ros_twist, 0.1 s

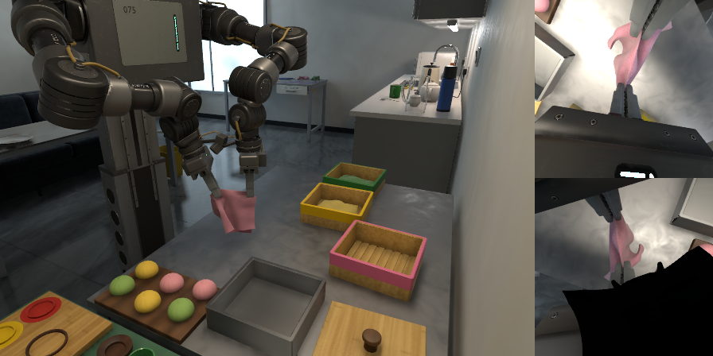R 413 -41 166, 28 27 -92, 70 -72 0, 2. L 479 21 164, 1 0 -100, -69 72 -1, 2. Base. Camera 1073 -584 548, -61 70 -38, 75 66 -1

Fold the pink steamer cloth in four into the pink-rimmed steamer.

right_twist: {linear: {x: 0.091, y: 0.007, z: 0.048}, angular: {x: 0.00, y: 0.04, z: 0.63}}
right_gripper: {position: 0.005}
left_twist: {linear: {x: 0.046, y: 0.048, z: 0.045}, angular: {x: 0.01, y: 0.03, z: 0.63}}
left_gripper: {position: 0.004}
cmd_vel: {linear: {x: 0.000, y: 0.000}, angular: {z: 0.00}}
